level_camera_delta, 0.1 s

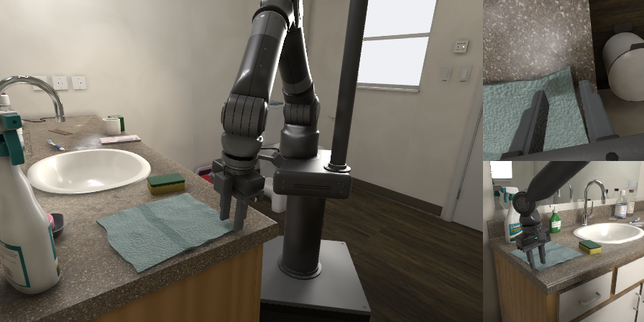R -14 300 537, -10 99 10, 66 14 -74, 35. Camera 1139, 1 30 95, 100 -2 0

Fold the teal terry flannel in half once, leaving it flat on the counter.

R499508499500500500500
